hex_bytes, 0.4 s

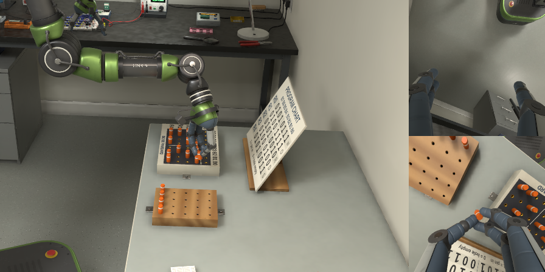R 33 786 1371, 0 100 -1, -59 0 81, 0, tips 0 -6 143, 12 13 147, -12 0 142. L -453 756 2269, 0 100 0, -91 0 -41, 126, tips 0 75 145, 12 -74 147, -12 -74 147. Base. Camera 895, 2 47 88, 100 -5 0

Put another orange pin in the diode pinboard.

60B955926800800800FFF8008008008007F37F48008008007FC7FE803800800800000800800800800800800800800800800800800
